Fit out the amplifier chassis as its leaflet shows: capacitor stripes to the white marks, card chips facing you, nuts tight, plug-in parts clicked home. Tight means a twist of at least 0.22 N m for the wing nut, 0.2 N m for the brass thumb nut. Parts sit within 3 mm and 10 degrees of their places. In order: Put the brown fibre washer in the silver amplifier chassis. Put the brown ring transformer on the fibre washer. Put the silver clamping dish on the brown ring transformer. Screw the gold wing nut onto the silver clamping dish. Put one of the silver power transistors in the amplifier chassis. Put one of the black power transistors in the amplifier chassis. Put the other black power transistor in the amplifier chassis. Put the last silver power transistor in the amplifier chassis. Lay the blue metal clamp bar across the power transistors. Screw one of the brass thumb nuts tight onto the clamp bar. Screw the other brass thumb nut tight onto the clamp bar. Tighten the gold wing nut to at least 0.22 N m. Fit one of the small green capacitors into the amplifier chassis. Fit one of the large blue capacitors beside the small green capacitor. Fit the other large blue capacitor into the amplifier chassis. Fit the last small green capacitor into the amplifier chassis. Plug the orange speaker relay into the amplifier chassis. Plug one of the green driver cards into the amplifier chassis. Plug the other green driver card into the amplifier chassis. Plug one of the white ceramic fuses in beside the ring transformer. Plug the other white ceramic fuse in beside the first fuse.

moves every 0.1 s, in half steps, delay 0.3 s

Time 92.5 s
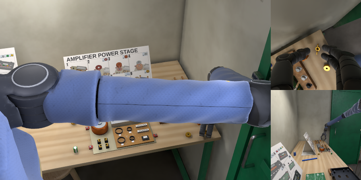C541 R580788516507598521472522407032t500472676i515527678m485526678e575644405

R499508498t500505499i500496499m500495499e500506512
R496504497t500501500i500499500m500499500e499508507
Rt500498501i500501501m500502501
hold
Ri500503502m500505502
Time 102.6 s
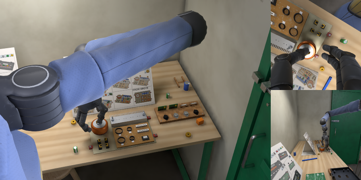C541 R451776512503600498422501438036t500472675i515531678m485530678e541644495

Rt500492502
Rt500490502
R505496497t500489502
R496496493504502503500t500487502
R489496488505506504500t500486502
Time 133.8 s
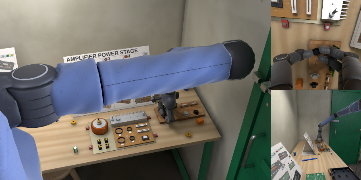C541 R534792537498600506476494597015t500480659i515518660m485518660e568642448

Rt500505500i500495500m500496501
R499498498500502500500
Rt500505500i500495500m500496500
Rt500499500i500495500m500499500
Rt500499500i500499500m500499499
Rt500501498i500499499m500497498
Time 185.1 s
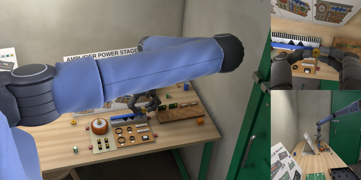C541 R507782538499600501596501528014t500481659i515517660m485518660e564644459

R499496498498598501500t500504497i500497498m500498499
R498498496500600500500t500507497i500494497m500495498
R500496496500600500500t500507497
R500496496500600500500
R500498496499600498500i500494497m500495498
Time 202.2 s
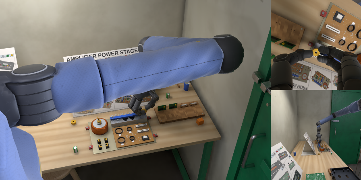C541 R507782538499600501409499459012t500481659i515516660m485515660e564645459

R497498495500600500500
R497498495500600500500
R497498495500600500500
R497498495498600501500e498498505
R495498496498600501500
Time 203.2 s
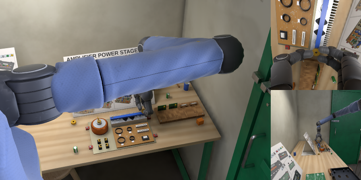C541 R507782538499600500481500598012t500481659i515516661m485516660e564645459

R496498497500588500500
R499496498500552500500
hold
Rt500507496m500495497
Rt500505498i500496498m500496498
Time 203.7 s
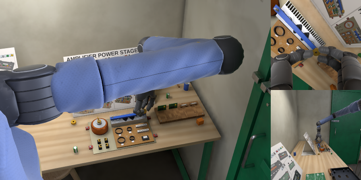C541 R507782538499600500560500580012t500481659i515516661m485516660e564646459

Rt500503498i500497498m500497498
R499498498500498500500t500501500i500499500m500499500
R499498498500490500500t500499500i500501500m500501500
R498496496500472500500t500497500i500503500m500503500
R498498496500450500500t500496500i500505500m500505500
R499496498502426499500
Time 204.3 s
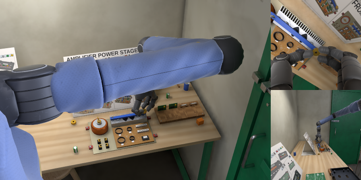C541 R507782538499600500560501580013t500481659i515516661m485515660e564646459

R499496498503410501500
R498496496500402500500t500500499
R498496496500400500500m500501500
R497496499500402500500
R499498498502402499500
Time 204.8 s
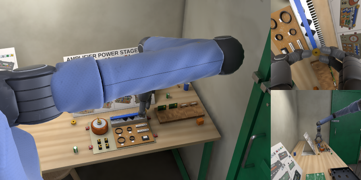C541 R507782538499600500498500600021t500477659i515521661m485520660e564646458

R499498498502402499500
R499496498500402500500
R499496498500402500500
R498496496502400499500
R498496496502400499500
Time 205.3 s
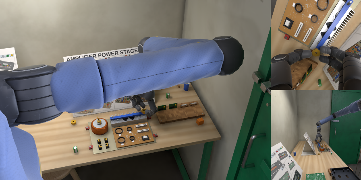C541 R507782538499600500421499561021t500477658i515521661m485521660e564646459

R499496498500402500500
R499498498500402500500e498498508
R499498498502402499500
R497496499502400499500
R498496496500400500500
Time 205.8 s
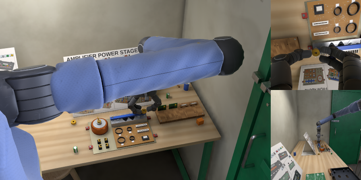C541 R507782538499600500403499476021t500477658i515521661m485521660e564646459

R497496499500402500500
R499496498502402499500
R498498496502402499500
R498496496500402500500
R497496499500402500500
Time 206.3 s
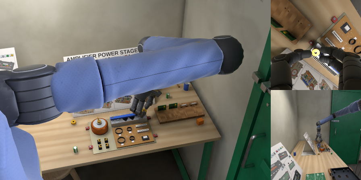C541 R507782538499600500458500409021t500477658i515521661m485521660e564646459

R499496498503402501500
R498498496503402501500
R498496496502402499500
R496496497500400500500e499494510
R499496498500400500500
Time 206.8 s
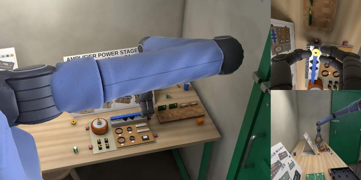C541 R507782538499600501552501415021t500477658i515521661m485521660e564646458

R500496500502392499500
R500496496502390499500
R499498494500398500500
R498496496500402500500
R499498498500420500500
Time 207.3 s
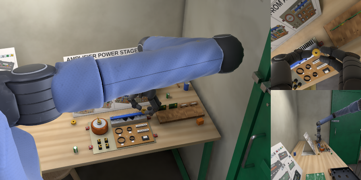C541 R507782538499600501598501479021t500477658i515521661m485521660e564645459

R499496498500456500500
hold
hold
hold
R497496499502502499500t500505500i500494499m500495500
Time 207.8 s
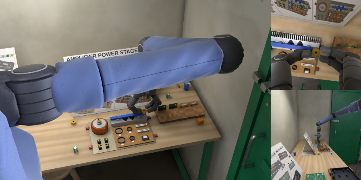C541 R507782538499600500594501534021t500477658i515521661m485521660e564645459

hold
R498498496500502500500
R498498496500504500500t500499500i500495500m500495500
R499498498500518500500t500498500i500500501m500495500
R498498496500536500500t500501499i500498499m500499499
R498498496500562500500t500508496i500495497m500495497
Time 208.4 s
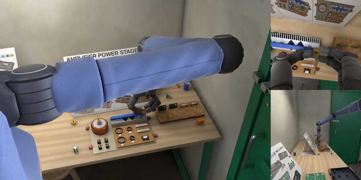C541 R507782538499600500595501532013t500481659i515517660m485516660e564645459

R498496496500584500500t500513493i500490494m500491494
R498496496500596500500t500515492i500488493m500488493
R498496496498598501500t500516491i500487493m500487493
R498496496498598501500
R498496496500598500500i500486493
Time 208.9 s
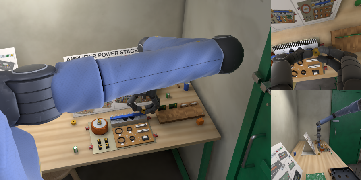C541 R507782538499600500598501482012t500481658i515516660m485515660e564645459

R500498496500598500500
R500498496500596500500
R498498496497596499500
R498498496497598499500
R498498496500598500500
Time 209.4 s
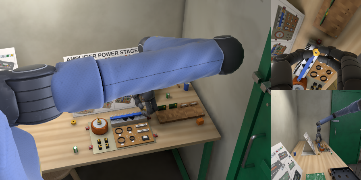C541 R507782538498600501548501412012t500481659i515516660m485515660e564646458

R499498494500598500500
R499498494498598501500e500496504
R498498496498598501500
R498498496498602501500
R497498495500600500500
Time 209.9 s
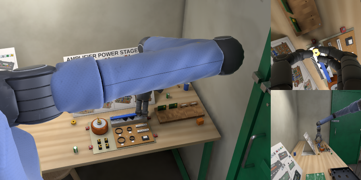C541 R507782538499600501463500407012t500481659i515516661m485515661e564646459

R497498495498596501500
R497498495498598501500
R497498495498598501500
R497498495500598500500
R497498495500596500500
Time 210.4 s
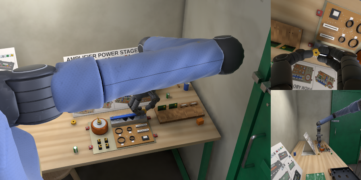C541 R507782538499600500405499470012t500481659i515516661m485515661e564646459

R497498495498596501500
R497498495498598501500
R497498495500598500500
R497498495500598500500
R498498496500598500500
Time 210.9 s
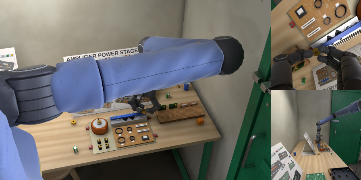C541 R507782538499600500416499554012t500481659i515516661m485515661e564646459

R498498496500598500500
R498498496500598500500e500496504
R498498496500580500500
R499496498500548500500
R501496497500518500500
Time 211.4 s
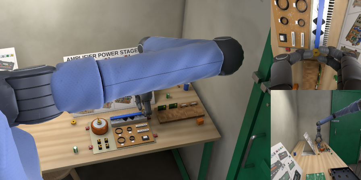C541 R507782538499600500496500600012t500481659i515515661m485516661e564646459

hold
hold
R501496497501540502500
R501496497501572502500
R503496496500558500500i500491493m500483491
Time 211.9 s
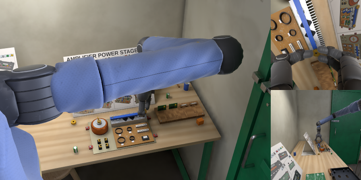C541 R506782538499600500517500599012t500481659i515513661m485517661e564646459

hold
R504496495500506500500i500494495
hold
hold
Rt500511493i500496496m500486493
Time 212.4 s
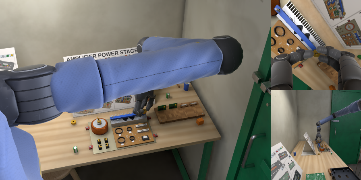C541 R506783538499600500549500587010t500482659i515510660m485519661e564646459

R504496495500504500500t500504498i500499499m500495498
Rt500499500i500501500m500501500
Rt500498500i500503500m500502500
Rt500496500i500504500m500504500
Rt500495500i500506500m500505500
R505494497i500512500m500502499
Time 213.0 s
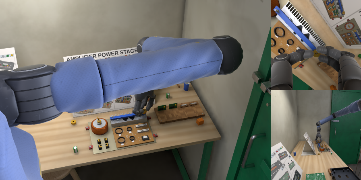C541 R506783538499600500551500586010t500482658i515510660m485519661e564646459

Ri500514501m500500499
Ri500513501
Ri500504500m500499499
R497494499t500498500m500501499
R495482498500496500500
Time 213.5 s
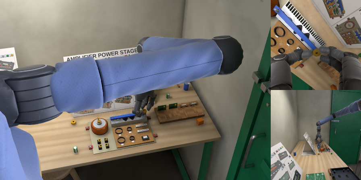C541 R507782537499600500551500586024t500477658i515524660m485523661e564646459

R491468496500488500500i500499500m500501500
R477464495500466500500
R458470494500442500500
R442478493500420500500
R433484494500404500500
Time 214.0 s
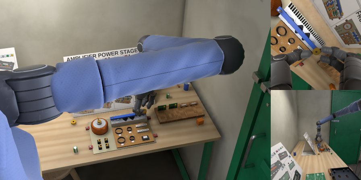C541 R506778537499600500546500589026t500475658i515524660m485523660e564645458

R428488494502396499500
R427490492502394499500e480510538
R426492490500394500500
R427494492500394500500
R428496489500396500500
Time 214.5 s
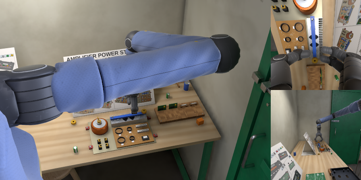C541 R490774536499600501468499595026t500475658i515524660m485523660e561648465

R426496490500396500500
R426498490500394500500
R427500492502394499500e467514548
R427500492502394499500
R425498493502394499500
